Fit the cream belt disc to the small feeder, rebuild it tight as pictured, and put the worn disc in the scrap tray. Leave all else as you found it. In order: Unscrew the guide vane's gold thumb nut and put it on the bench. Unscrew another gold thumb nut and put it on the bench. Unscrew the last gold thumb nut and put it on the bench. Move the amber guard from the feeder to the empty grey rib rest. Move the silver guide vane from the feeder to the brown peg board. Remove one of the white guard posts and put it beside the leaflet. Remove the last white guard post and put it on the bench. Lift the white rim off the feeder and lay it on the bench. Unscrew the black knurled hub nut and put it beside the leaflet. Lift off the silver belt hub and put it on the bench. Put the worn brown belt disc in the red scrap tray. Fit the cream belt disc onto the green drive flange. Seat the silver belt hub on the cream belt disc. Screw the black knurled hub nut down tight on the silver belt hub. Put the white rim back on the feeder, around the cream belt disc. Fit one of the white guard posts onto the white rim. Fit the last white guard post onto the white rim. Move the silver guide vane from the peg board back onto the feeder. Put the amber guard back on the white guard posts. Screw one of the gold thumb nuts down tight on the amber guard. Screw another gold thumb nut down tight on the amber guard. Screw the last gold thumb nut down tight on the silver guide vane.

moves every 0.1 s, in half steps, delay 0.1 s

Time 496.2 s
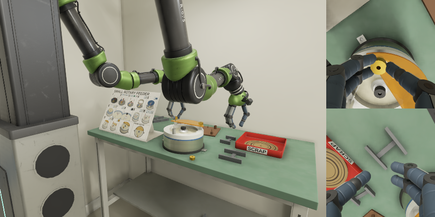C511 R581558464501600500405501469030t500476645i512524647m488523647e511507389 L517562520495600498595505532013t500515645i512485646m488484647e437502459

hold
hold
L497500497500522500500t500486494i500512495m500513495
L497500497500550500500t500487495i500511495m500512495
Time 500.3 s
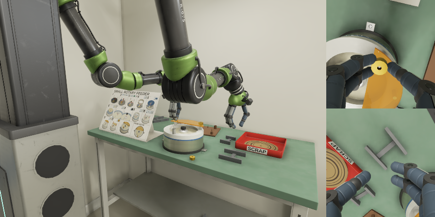C511 R581558463501600500405501469030t500476645i512524647m488523647e511507389 L516563520497600495547506588018t500518646i512485646m488483647e439502456

L496498499500386500500t500506500i500493500m500494500
L496498499502366501500
L496496499502358501500
L498496499502356501500m500499500
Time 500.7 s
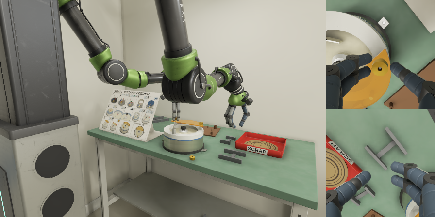C511 R581558464501600500405501469030t500476645i512524647m488523647e511507389 L516563520501600493484507598029t500524646i512478646m488477647e445499458

L496496499502356501500
L496496499501358502500
L494496498499358502500
L496496499499358502500
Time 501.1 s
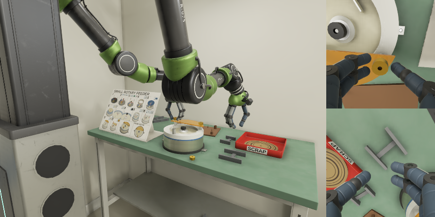C511 R581558464501600500405501469030t500476645i512524647m488523647e511507389 L516563520506600497417506555031t500525646i512477646m488477647e455490464

L495496496499356502500
L495496496499356502500
L495494496498356501500
L495494494498356499500
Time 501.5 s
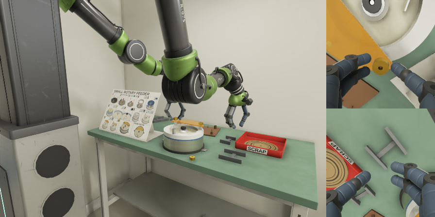C511 R581558464501600500405501469030t500476645i512524647m488523647e511507389 L516564520506600503403506475031t500525646i512477646m488477647e463478473

L495494494498356499500
L497496495498356499500
L497496497498358499500
L499498498499358498500
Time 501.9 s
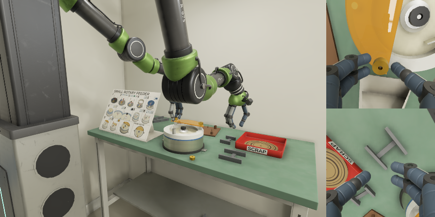C511 R581558464501600500405501469030t500476645i512524647m488523647e511507389 L516563520502600506453506412031t500525646i512477646m488477647e462475479

L499498498499356498500
L501498498499356498500
L501498498501356498500
L501498498501356498500
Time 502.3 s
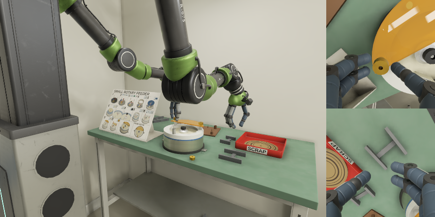C511 R581558464501600500405501469030t500476645i512524647m488523647e511507389 L516563520497600505533506406031t500525646i512477646m488477647e452486475

L499498498501356498500
L500498500501356496500
L500498500501356496500
L500498500502356499500
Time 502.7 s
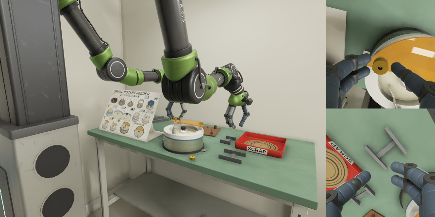C511 R581558464501600500405501469030t500476645i512524647m488523647e511507389 L516563520493600501592507461031t500525646i512477646m488477647e442496467

L500498500502364499500
L502498501503404497500
L502498501503448497500
L500498500
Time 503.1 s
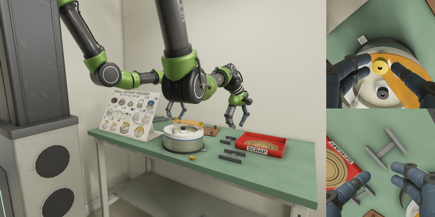C511 R581558464501600500405501469030t500476645i512524647m488523647e511507389 L516563520495600497595506530031t500525646i512477646m488477647e437501460

hold
hold
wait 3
L497498497
hold
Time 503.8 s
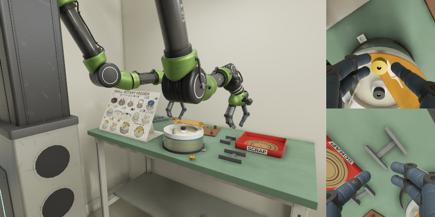C511 R581558464501600500405501469030t500476645i512524647m488523647e511507389 L517563520495600498594506534031t500525646i512477646m488477647e437502459

hold
hold
L498496499500502500500t500495500i500503501m500505500
L498496499500504500500t500494500i500504501m500506500
Lt500494500i500505500m500506500
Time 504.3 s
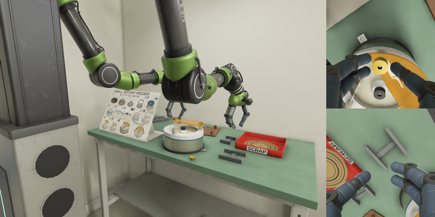C511 R581558464501600500405501469030t500476645i512524647m488523647e511507389 L516563520495600498594506533027t500522646i512478647m488479647e437502458

L498498499500504500500t500494500i500506500m500506500
L498498499500504500500t500494500i500506500m500506500
L498498499500508500500t500499500i500506500m500503500
L499498498500526500500t500497499i500502499
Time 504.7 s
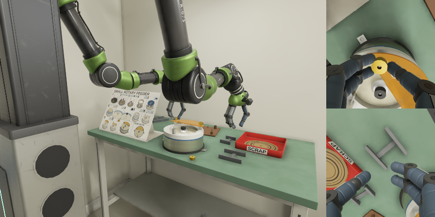C511 R581558464501600500405501469030t500476645i512524647m488523647e511507389 L516563520495600498595506531016t500517647i512484647m488484648e437502459

L497498497500552500500t500493497i500504498m500505498
L497500497500586500500t500488495i500506497m500508496
L497500497500614500500t500486495i500509497m500510496
L497498497500632500500i500508497
